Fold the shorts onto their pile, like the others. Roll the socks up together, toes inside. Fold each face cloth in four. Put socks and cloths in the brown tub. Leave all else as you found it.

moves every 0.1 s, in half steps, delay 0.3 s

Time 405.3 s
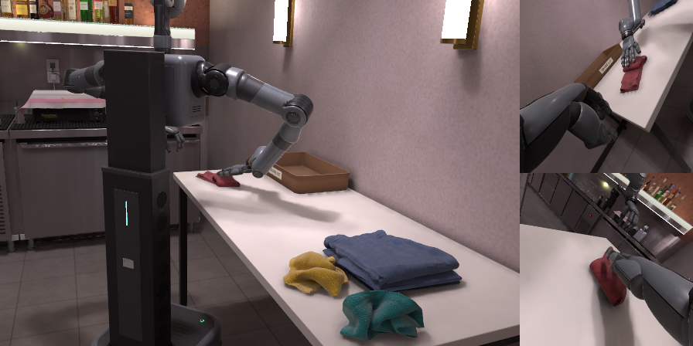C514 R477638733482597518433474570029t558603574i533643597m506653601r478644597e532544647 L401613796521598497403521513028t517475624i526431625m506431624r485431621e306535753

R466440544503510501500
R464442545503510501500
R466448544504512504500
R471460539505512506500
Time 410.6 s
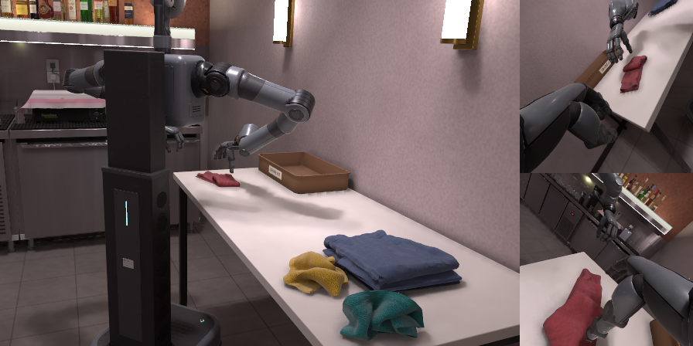C514 R465617748482595525444469577096t517487622i529606623m506607624r482607621e534541652 L401613796521598497403521513028t517475624i526431625m506431624r485431621e306535753

R498510501493500495500t500505500m500495500r500496500
R499510503495500494500t500505500i500496500m500495500r501494500
R499512503493502495500t500505500i500497500m500495500
R500512500494502496500t500505500i500497499m500492500r501494500
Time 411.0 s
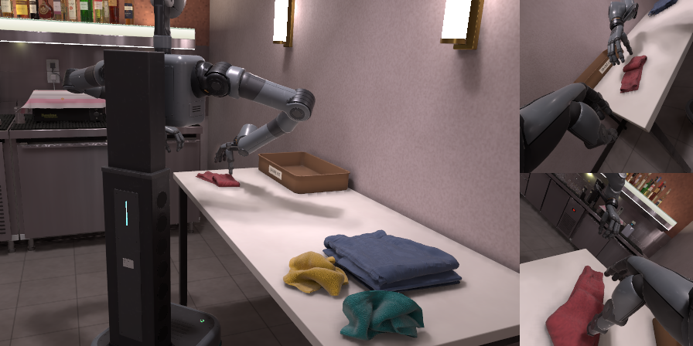C514 R465619748485597521443474578090t517494624i528599625m506602624r482603621e535540656 L401613796521598497403521513028t517475624i526431625m506431624r485431621e306535753

R500512500494500496500t500506500i500497499m500495500
R500512500493500495500t500506500i499495500m500493500r501494500
R498512501493502495500t500506500i499494500m500495500r501490500
R496512502494500496500t500505500i499494500m500495500r501494500
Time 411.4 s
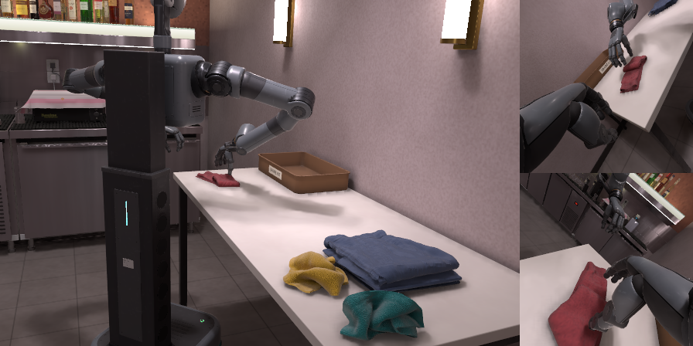C514 R465622749488598516443480580078t517500624i528594625m506595624r483596621e535539661 L401613796521598497403521513028t517475624i526431625m506431624r485431621e306535753

R498514501496500496500t500505500i500495500m500495500r500496500
R501514502496500496500t499505500i499495500m500495500r500495500
R500516500494500496500t499504500i499494500m500495500
R498516501494500496500t500504500m500495500r500495500
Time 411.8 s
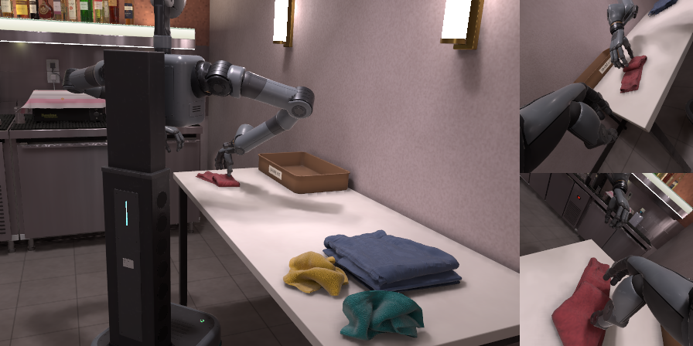C514 R465625748492599511443486581065t517507624i527587625m506588624r484587621e536539665 L401613796521598497403521513028t517475624i526431625m506431624r485431621e306535753

R500516500496500496500t500504500i500495500m500495500r500495500
R501514502496500496500t500504500i500495500m500495500r500495500e498502519
R498514501495500498500t500504500i500495500m500495500r500495500e499498521
R498512501495500498500t500504500i500495500m500495500r500495500
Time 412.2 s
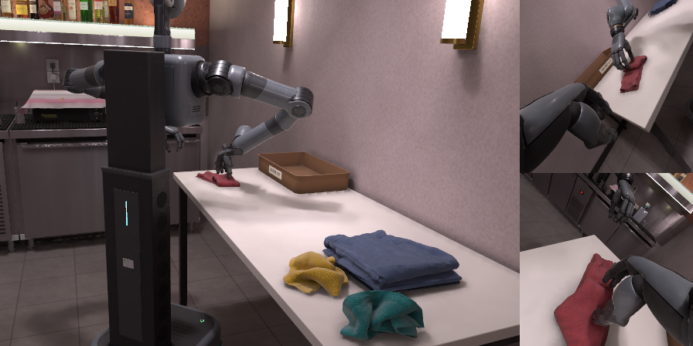C514 R465628749495600507443491582054t517512624i527581625m506582624r484582621e536540669 L401613796521598497403521513028t517475624i526431625m506431624r485431621e306535753

R500508500496500496500t500504500i500495500m500495500r500495500
R500506500496500496500t500504500i500495500m500495500r500494500
R500504500496500497500t500504500i500496500m500495500r501494500
R500504500496500497500t500504500i500497500m500496500
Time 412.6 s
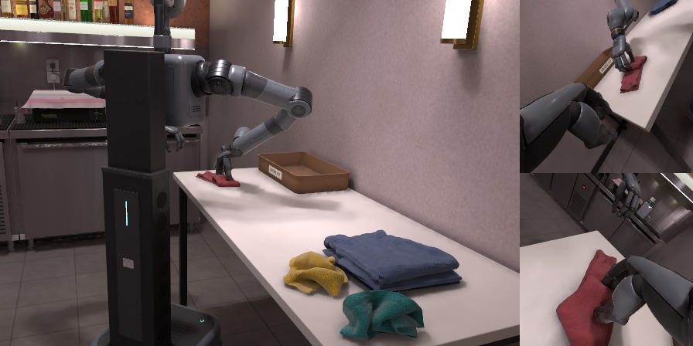C514 R465631749497600504443495582045t517516624i526576625m506577624r485577621e535540672 L401613796521598497403521513028t517475624i526431625m506431624r485431621e306535753

Rt500504500
Rt500501500i500500501m500500501r500498500
Rt500506499i500497500m500498500r500495500
Rt501512498i499493499m500496499r500495500
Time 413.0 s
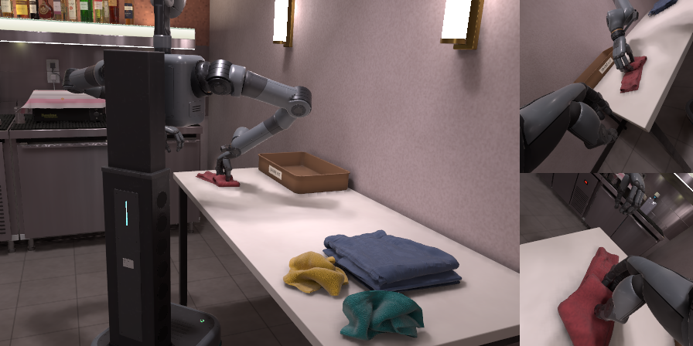C514 R465632749500600500443500582034t517520624i526570625m506571624r485570621e535540675 L401613796521598497403521513028t517475624i526431625m506431624r485431621e306535753

Rt501517496i499490497m500494498r500495500
Ri499491498m500494499r500496500
Rt501509497i499494498r500496500
R501500497t501506499i500495500m500496500
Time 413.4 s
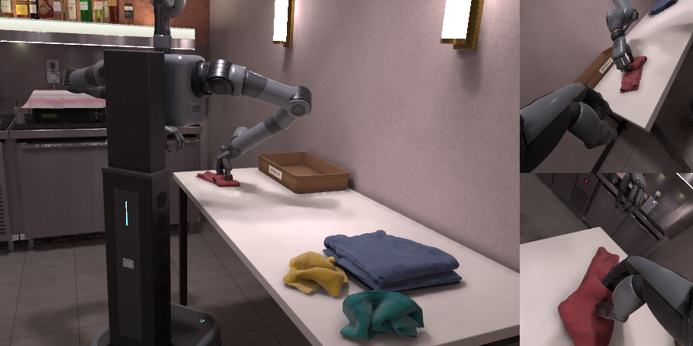C514 R465632749500600500443500582026t517526623i525567625m506568625r486566621e535540675 L401613796521598497403521513028t517475624i526431625m506431624r485431621e306535753

Ri500495499r500497500
Rt501506499m500497499
Rt501507498i500494498m500496499r500497500
hold
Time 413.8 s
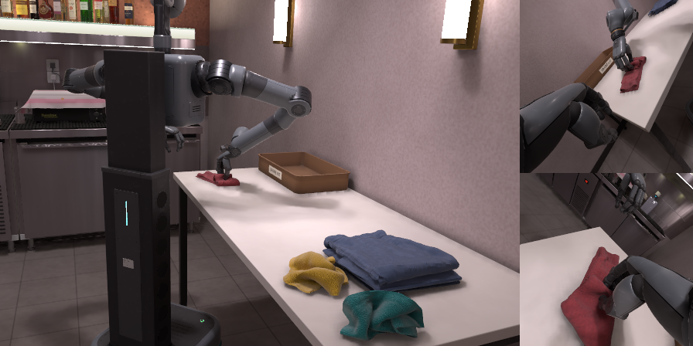C514 R465632749500600500443500582009t517536621i525561623m506563624r486561621e535540675 L401613796521598497403521513028t517475624i526431625m506431624r485431621e306535753

Rt501507498m500496499r500497499
Rt501508498
Ri499494499
Rr500499500
Ri499493498m500496499
Rt501509497i499492498r500498500
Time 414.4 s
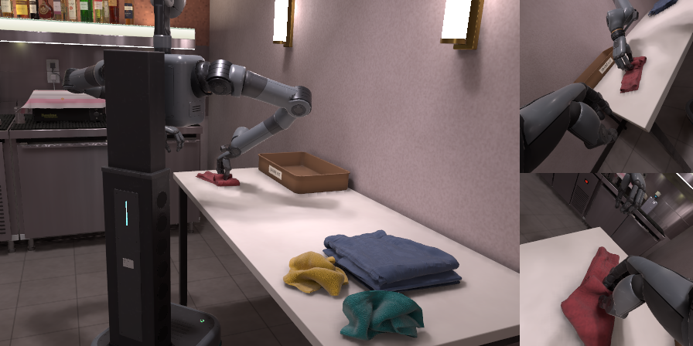C514 R465632748500600500443500582007t517537621i525560623m506560624r487557621e535540675 L401613796521598497403521513028t517475624i526431625m506431624r485431621e306535753

hold
Rm500496499
Rt501509498
Rt501507498i500494498r500499500
Rt501506498i500495498m500497499
Rt500504499i500496499r500498500
Rt500502500i500497499m500498500
Rt500501500i500498500
Rt500501500m500499500
R502494499t500500501i500498500
R502484499497502499500
R501478497496502497500r500499500
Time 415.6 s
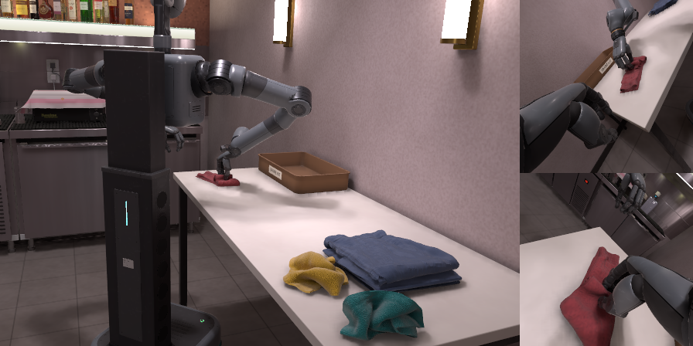C514 R465632748500600500443500582008t517535623i525559625m506559625r487553621e535540675 L401613796521598497403521513028t517475624i526431625m506431624r485431621e306535753

R502476495496502497500m500498500r500498500
R503474492496504497500t500502499
R503474487495506498500i500498500
R504474482495506498500
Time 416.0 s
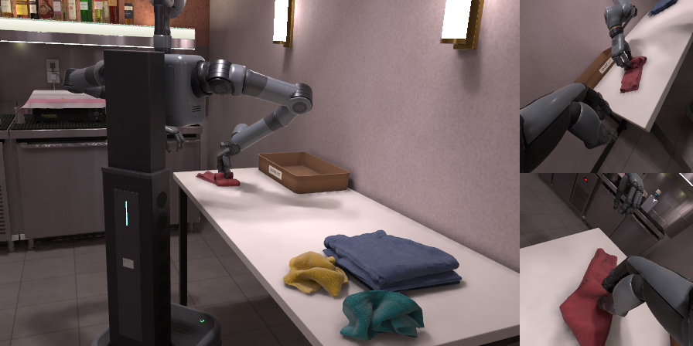C514 R465629748501600499443502582009t517533624i524558625m506559625r487553621e536537675 L401613796521598497403521513028t517475624i526431625m506431624r485431621e306535753

R508476476496506496500
R508480471496506496500
R509488469496506497500
R509494469496508497500
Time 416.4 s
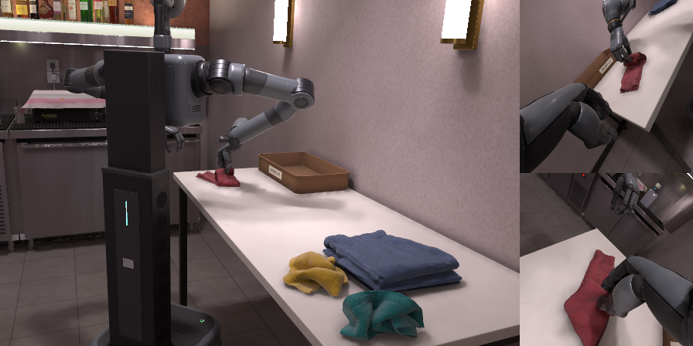C514 R466624745502600495446505584009t517533624i524558625m506558625r487551621e537532674 L401613796521598497403521513028t517475624i526431625m506431624r485431621e306535753

R508498467497508499500
R510500466497508499500
R509502464496510500500
R508504467495510498500
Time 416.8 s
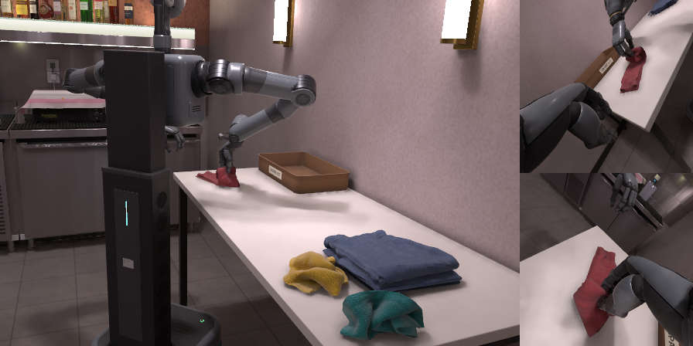C514 R468621738505600492452509587009t517533624i524558625m506558625r487551621e538529668 L401613796521598497403521513028t517475624i526431625m506431624r485431621e306535753

R506506472496508497500
R504510476497506499500
R504514480497506499500
R503520483
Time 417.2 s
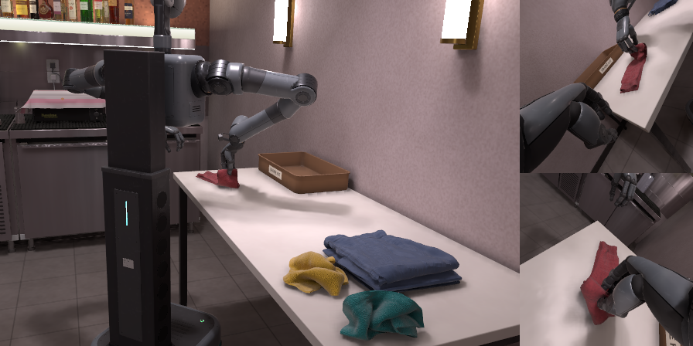C514 R470621730505599489458512590009t517533624i524558625m506558625r487551621e538528662 L401613796521598497403521513028t517475624i526431625m506431624r485431621e306535753

R501524488497504499500
R501522493e497514508
R499520498e500510509
R499516503
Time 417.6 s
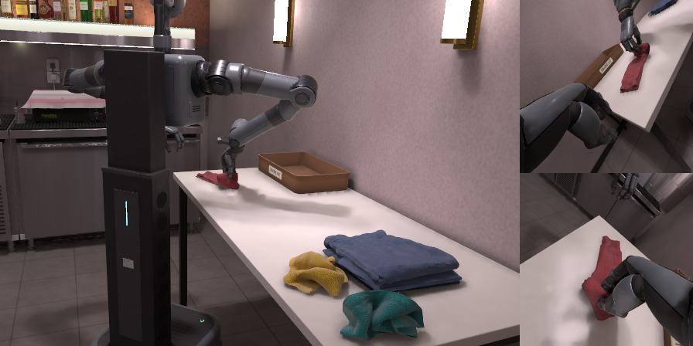C514 R471625726505599488462513591009t517533624i524558625m506558625r487551621e537529659 L401613796521598497403521513028t517475624i526431625m506431624r485431621e306535753

R500516504
R497514508
R496514511
R498510510
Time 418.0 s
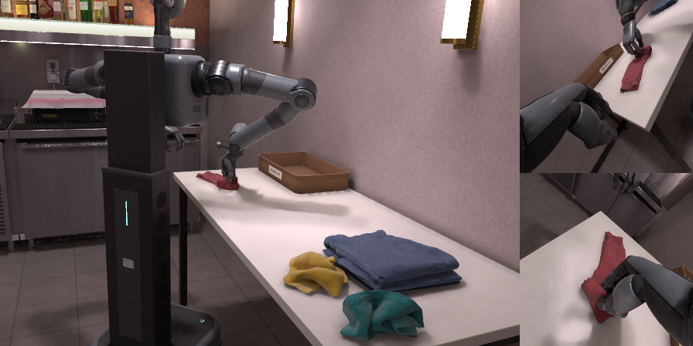C514 R471629726505599487462514592009t517533624i524558625m506558625r487551621e537532660 L401613796521598497403521513028t517475624i526431625m506431624r485431621e306535753

R498504505
hold
hold
hold
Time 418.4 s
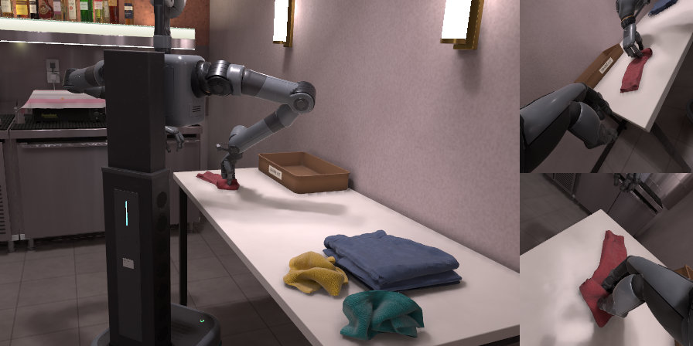C514 R470631728505599487462514592009t516533624i524558625m506558625r487551621e537535662 L401613796521598497403521513028t517475624i526431625m506431624r485431621e306535753

R500486504494500496500
R497474508487500493500
R497470513485498492500
R496472513483496493500
R494474514484496495500
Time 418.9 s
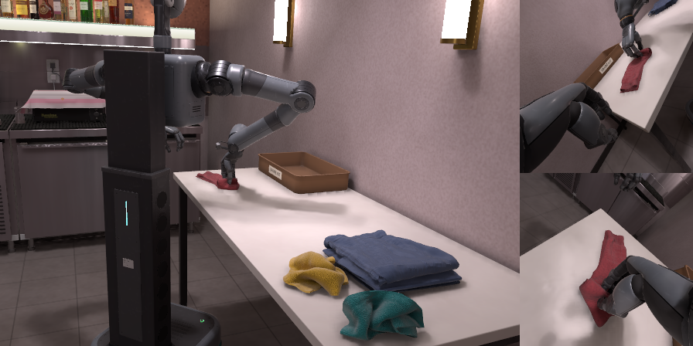C514 R470629729507598484463517591009t516533624i524558625m506558625r487551621e537534664 L401613796521598497403521513028t517475624i526431625m506431624r485431621e306535753

R496478518486498494500
R495484521487498493500
R493490521488498495500
R492498524495496498500
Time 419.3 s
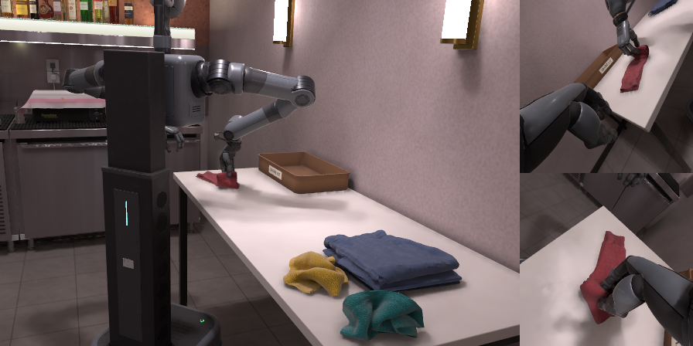C514 R470624731511596474462529588009t516533624i524558625m506558625r487551621e537530672 L401613796521598497403521513028t517475624i526431625m506431624r485431621e306535753

R493506526500496500500e495502530
R496514522503496501500
R495516521505496502500
R496516518509498504500
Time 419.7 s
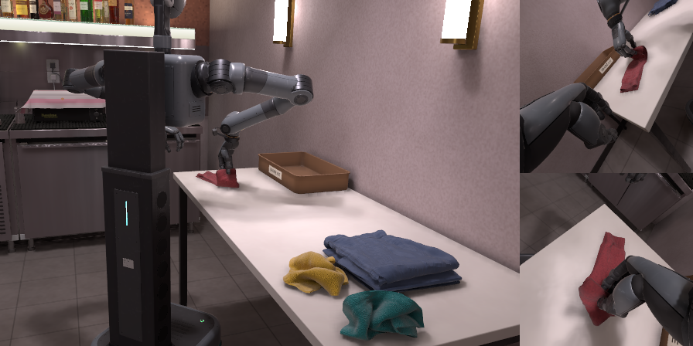C514 R468622736515593467461536585009t516533624i524558625m506557625r487551621e536530681 L401614796521598497403521513028t517475624i526431625m506431624r485431621e306535753

R496516515512498505500
R496516513514498506500
R497516513515498508500
R498516510515498508500
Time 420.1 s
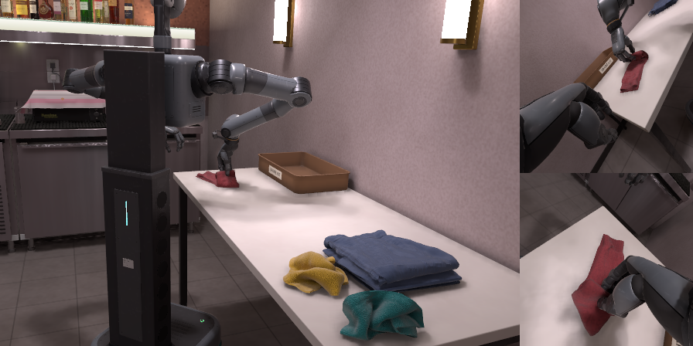C514 R467626740514595472459532585009t516533624i524558625m506557625r487551621e535532684 L401613796521598497403521513028t517475624i526431625m506431624r485431621e306535753

R500516509514500506500
R498510505509500504500
hold
R500500500
